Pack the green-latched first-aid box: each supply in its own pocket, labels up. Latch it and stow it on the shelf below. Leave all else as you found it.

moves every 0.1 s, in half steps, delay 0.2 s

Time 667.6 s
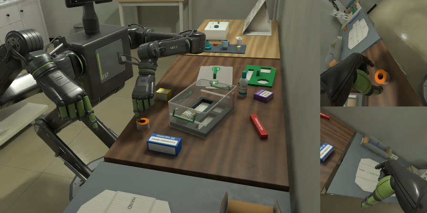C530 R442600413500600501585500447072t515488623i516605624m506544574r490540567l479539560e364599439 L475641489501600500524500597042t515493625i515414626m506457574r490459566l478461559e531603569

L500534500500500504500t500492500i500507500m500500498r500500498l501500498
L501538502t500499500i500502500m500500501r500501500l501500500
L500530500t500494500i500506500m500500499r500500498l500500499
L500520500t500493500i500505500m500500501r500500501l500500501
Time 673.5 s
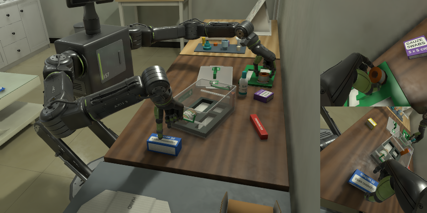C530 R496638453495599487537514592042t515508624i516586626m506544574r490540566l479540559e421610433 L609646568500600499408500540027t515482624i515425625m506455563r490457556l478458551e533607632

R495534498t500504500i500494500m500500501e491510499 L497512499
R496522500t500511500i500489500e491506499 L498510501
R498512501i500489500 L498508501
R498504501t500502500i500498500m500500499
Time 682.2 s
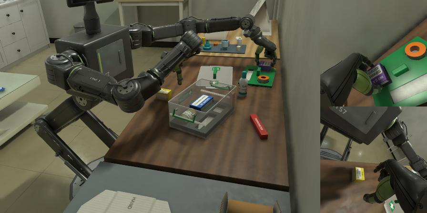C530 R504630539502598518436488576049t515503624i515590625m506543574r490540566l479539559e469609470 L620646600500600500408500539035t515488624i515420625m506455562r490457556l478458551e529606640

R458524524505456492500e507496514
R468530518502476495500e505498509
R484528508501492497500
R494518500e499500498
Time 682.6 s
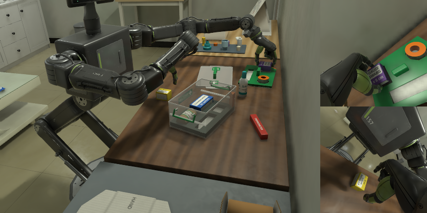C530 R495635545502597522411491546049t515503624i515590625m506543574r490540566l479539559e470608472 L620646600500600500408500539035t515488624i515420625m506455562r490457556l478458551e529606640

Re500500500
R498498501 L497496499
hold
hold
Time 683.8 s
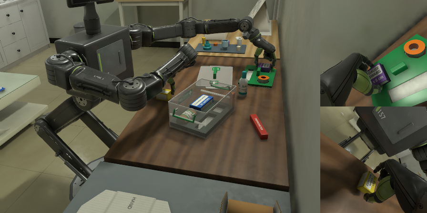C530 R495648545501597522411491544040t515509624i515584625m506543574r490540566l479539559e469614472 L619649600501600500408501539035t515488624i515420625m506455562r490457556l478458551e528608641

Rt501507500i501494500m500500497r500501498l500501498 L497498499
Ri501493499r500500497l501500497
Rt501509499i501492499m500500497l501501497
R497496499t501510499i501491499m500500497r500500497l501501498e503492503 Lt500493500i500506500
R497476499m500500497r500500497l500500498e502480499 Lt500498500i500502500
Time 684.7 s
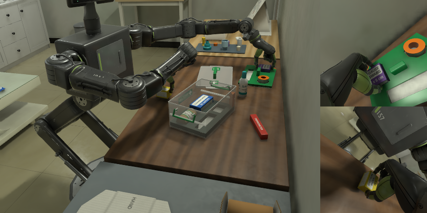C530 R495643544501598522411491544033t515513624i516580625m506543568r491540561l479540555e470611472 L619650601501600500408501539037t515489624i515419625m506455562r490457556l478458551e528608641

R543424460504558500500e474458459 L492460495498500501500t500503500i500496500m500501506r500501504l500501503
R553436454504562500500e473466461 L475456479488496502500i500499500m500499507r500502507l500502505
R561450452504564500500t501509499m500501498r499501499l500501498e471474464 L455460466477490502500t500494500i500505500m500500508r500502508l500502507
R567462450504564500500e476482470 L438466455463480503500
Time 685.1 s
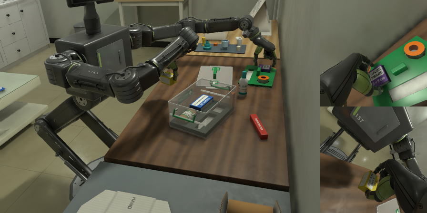C530 R504624538509597523434488575033t515513624i515579625m506544565r491541557l479541552e464600463 L618644599500600498408501539045t515494624i515413625m506456567r490458559l478459553e527606642

R570470446504564500500e478484474 L427472446448474504500i500505500
R571484444506564500500m500501499r500501499e478488474 L423480441441472507500t500496500i500504500
R573496443504562500500e476492477 L422484439439472508500t500498500
R571508446504560500500e480496482 L426488438443472506500t501494500i501507500m500500497r500500497l501499498
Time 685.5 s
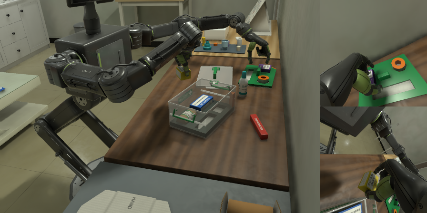C530 R518617527517596520472485595034t515513624i515579625m506544563r490542557l478542551e460597458 L607638589501596472404508525037t515489624i515418625m506456574r491460566l478461560e521606652

R567518450504558500500 L429494441445472508500t500499500i500502500m500501500r499500500l501499500
R557526457504552499500 L437494445450476508500i500499500m500500501
R545534466502546499500 L443494451455480506500l500500501
R536540471502542499500 L448498453459482505500
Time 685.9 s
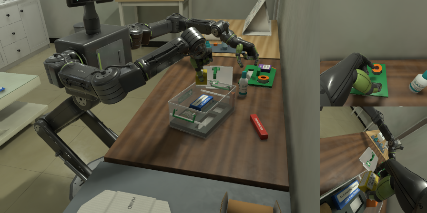C530 R536619514525596513523481596034t515513624i515579625m506545563r490542556l478542551e455596453 L589635573508573432400508497030t515485624i515423625m506457573r490460565l479461559e510605663

R531554475502538499500 L451502448463484505500
R526576479502536499500e492520490 L452506439470486505500
R519576487502524499500e496520495 L468510442480490503500
R505558496502510499500 L489514453489496500500
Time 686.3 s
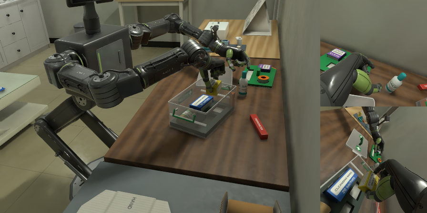C530 R543628508528596507548480585034t515513624i515579625m506545562r490542556l478542551e454599451 L579635563515553417401503484033t515486624i515420625m506456575r490460566l479461560e509605664

R497532499 L499512475e518514480
L501502491
R496500501
hold
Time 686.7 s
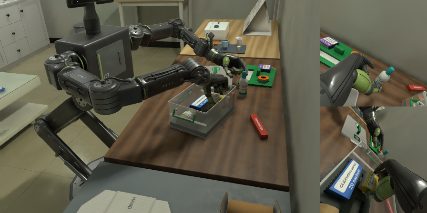C530 R546641506528596505558479579034t515513624i515579625m506545562r490542556l478542551e453603450 L576638553518545413402500480033t515486624i515420625m506456575r490460566l479461560e514610659

hold
hold
R500496500497498499500t499509499r500501500 L502512478501498502500t500499500i500501500
R504496499 L505528457
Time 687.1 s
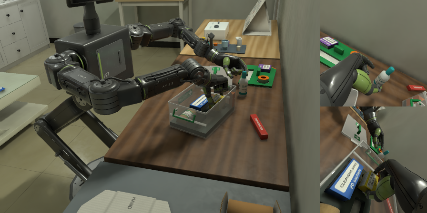C530 R546641506528596505558479579034t515513624i515579625m506545562r490542556l478542551e453603450 L576638553518545413402500480033t515486624i515420625m506456575r490460566l479461560e514610659

L508532452502498499500
R502498499 L507526461t500494500i500506500
R498502501 L501516474t500488500i500512500
R496508500 L500506487t500488500i500512500
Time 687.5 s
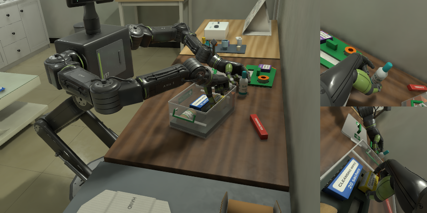C530 R547641506528596504557480580034t514513624i515579625m506545562r490543556l478542551e454603451 L578645544519546413402500479030t515484624i515422625m506456575r490460566l479461560e520616651

R495508498 L498500494t500498500i500503500m500500499
R497506497 Lt501495499i501506499m500500498r500500498l500500498
R497512499 Lt500493498i501508498m500500497r500500497l501500497
R498518501 Lm500500497
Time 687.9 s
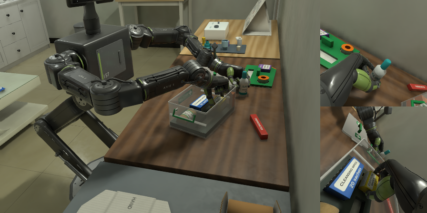C530 R547643506529596504557480580034t514513624i515579625m506545562r490543556l478542551e454604451 L578646542519546413402500478019t515477625i515430626m506456574r490460566l479461560e521618649

R498512501 Lt500491498i501509498m500500497r500500497l501499497
Lm500500497r500500497
Lm500500497l500500498
Lm500500497r500499497l500500498
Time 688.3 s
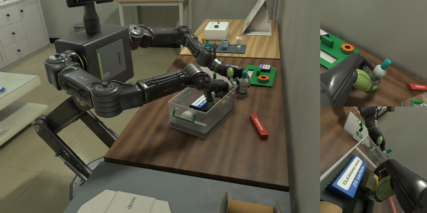C530 R547646506529596504557480580034t514513624i515580625m506545562r490543556l478542551e454606451 L578646542519546413402500478017t515475624i515432625m506456570r490460562l479460556e521618649

Rt501507500i501494500
Rt500502500i500498500 Lm500500497r500499497l500499498
R497496499t500499500i500501500
Rt500497500i500503500 Lm500500497r500499498l500499498
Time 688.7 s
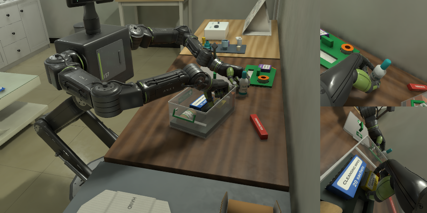C530 R547646506529596504557480580034t515513624i515580625m506545562r490543556l478542551e454606451 L578646542519546413402500478016t515475624i515432625m507456567r490459559l478460554e521618649

R498492501t500495500i500505500 L498492501
R498474501t500495500i500505500m500499505r500498503l500498504 L497472499
R497452499m500498507r500497504l500499503 L497444497502500499500m500499499r500499499l500499499
R492430495503504501500i500501500m500499508r500499505l500498506 L492412490516506496500
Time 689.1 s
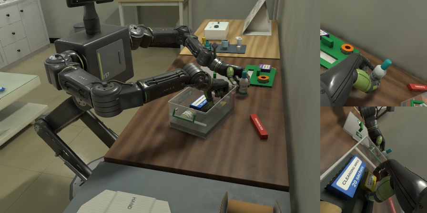C530 R547645506529596504557480580040t514510624i515584625m506545563r490543556l478542551e454605451 L578645542519546413402500478016t515475624i515432625m507456564r490458557l478459552e521617649

R484414487510512503500m500500506r500499503l500499503e486456490 L484390480531512491500e520450484
R468412467522528507500m500500505l500500502e459452470 L466388459546518485500
R450420446531544510500r500500502l501500502 L450402440558522483500
R433442429537552512500r500500502 L434426420564524483500
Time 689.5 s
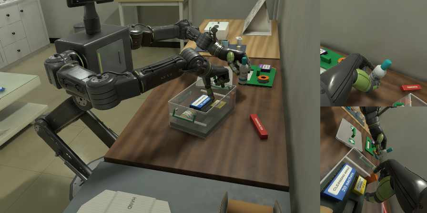C530 R545629504527596507563477574043t515507624i515586625m506544572r490541562l478539556e452598449 L576626539517558420401507485017t514475624i515432625m507455563r490457556l478458551e524610648

R422466418537554512500t500506500i500494500r500500504l501499503 L423450409564524483500e549438375
R417490416539554513500t500512500i500488500 L419478404563524481500t502492499e536436363
R415504416539554513500i500488500 L419498404563524481500e521442349
R418520417539554513500t500510500i500488500 L419518404563524481500e504450345
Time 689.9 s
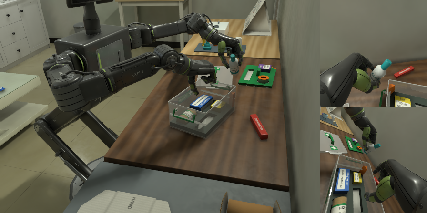C530 R530618488526594523587467536039t515509624i515583625m506543574r490540565l479539559e432592438 L561613522514587453403522510017t514475624i515432625m507455563r490457556l478458551e535598625

R421530421539556513500t500509500i500488500 L420530406561524481500e486456343
R423544424537554514500t501509500i501488500 L424546411561524481500e470468347
R427554429537554514500t501510500i501488500 L428560416559522482500e457484352
R434564437535550513500t501510500i501494500 L439576429550520486500e455506374
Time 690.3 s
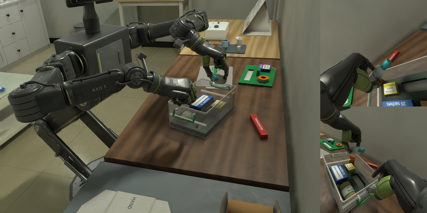C530 R512623470530587539595472487018t514523624i515567626m506543574r490540566l479539560e405594431 L545619503523597495411523539017t516476624i515432625m507455563r490457556l478458551e536587592

R444570446529540508500t500505500 L452584445536516489500e459524402
R461560463517526506500t500504499i501494498m500500499r500500499l500501499 L474574471519508493500
R477544479508512504500t500503500i500498500m500500501r499500500l500501500 L491554493506502498500
R491522493t500502499i500497499m499500500 L499528503
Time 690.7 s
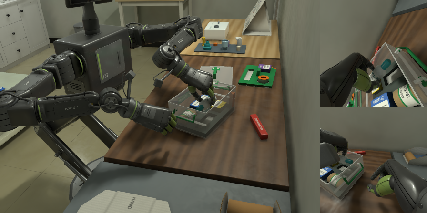C530 R499638457539579547586487451004t515532624i516559626m506543574r490540566l479539560e385600432 L533636489534591525420515558017t516476624i515432625m507455563r490457556l478458551e527587564

Rt500506498i500495498m500500498r500500498l500500498 L499508503
Rt500501500i500499500m500501500r500500501l500499500
Rt500503499i500497499m500500499r500500499l500500499
Rt500505499i500496499m500500497r500500497l501500498
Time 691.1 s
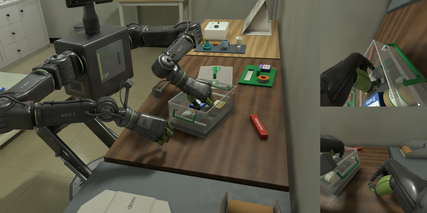C530 R497643455540579548585489448000t515537623i516554624m506544573r490540565l478539559e382602433 L533642489535590526420514558017t516476624i515432625m507455563r490457556l478458551e526591561

Rt499500501i499503501m500500501r500500501l501500501
Rt500499501i500502501m500500501r500500501 L501496504
R502498506t500498501i499505501m500500503r500500503l500500502 L502496506
Rr500500501
hold
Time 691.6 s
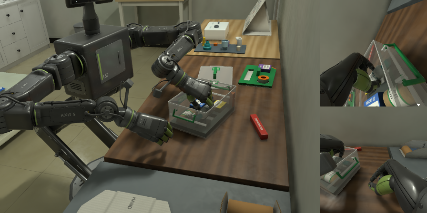C530 R497643455540579547585489448000t515537624i516555625m506544573r490540565l479539559e382602432 L533642489534590525420514558017t516476624i515432625m507455563r490457556l478458551e526591562

Ri500501501
hold
L500498500
L501498497501502502500t500491498
L500506496
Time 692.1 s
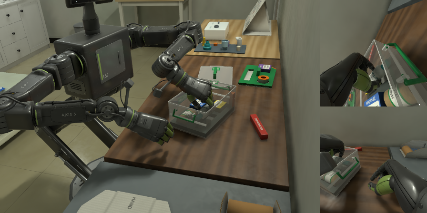C530 R497643455539579548585489448000t515537624i516557626m506544575r490540566l479539559e382602432 L533641489534590525420514558017t516476624i515432625m507455563r490457556l478458551e526591562

L499520498
L500526500
L501522502
L501512504
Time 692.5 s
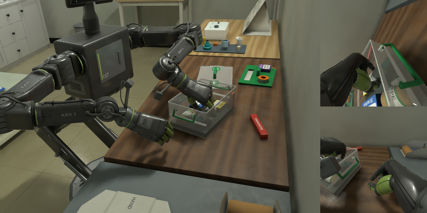C530 R497643455539579548585489448000t515537624i516557626m506544575r490540566l479539559e382602432 L533645488534591526420513559017t516476624i515432625m507455563r490457556l478458551e526592561

L503502507
L503498507498500501500
hold
hold
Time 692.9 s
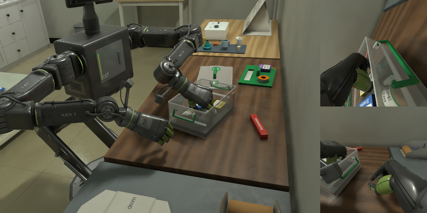C530 R497643455539579548585489448000t515537624i516557626m506544575r490540566l479539559e382602432 L534647489534591525420513559017t516475624i515432625m507455563r490457556l478458551e526595561

hold
hold
Lt500495499i500505499
L500494504t500499500i500501500
Lt500502500i500498500
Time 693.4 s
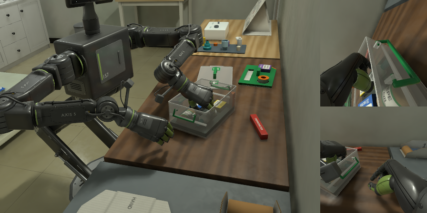C530 R497643455539579548585489448000t515537624i516557626m506544575r490540566l479539559e382602432 L534647489534591525420513559017t515476624i515432625m507455563r490457556l478458551e527595562

L501492502t500504500i500496500
L501476502t500506500i500494500m500501502r500501502l500501501
L497460503t500504500m500501506l500501502e496472500
L488454509m500502507r500502506l501502505
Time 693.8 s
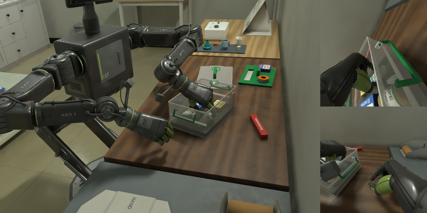C530 R497643455539579548585489448000t515537624i516557626m506544575r490540566l479539559e382602432 L534645489534591525420514558023t515479624i515428626m507455563r490458556l478458551e527593562

L480454516498498501500m500501507r500501504l501501503
L481444524491492505500m500500505l501502505
L491432527484486508500m500499504r500500502l501501504
L526430518477478513500
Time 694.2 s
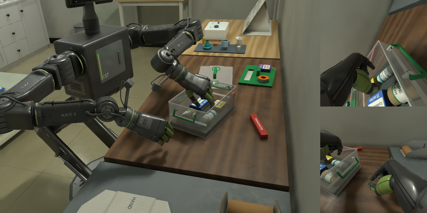C530 R497643455539579548585489448000t515537624i516557626m506544575r490540566l479539559e382602432 L531636491533591524419514557025t515481624i515425626m507457571r490459561l478460555e526589563

L563434502473474514500t500499500i500501500r500500502
L591454485470472518500r500500502l500500501e509498518
L604476476468470518500r500500502e506506511
L607500471468470516500r500500502
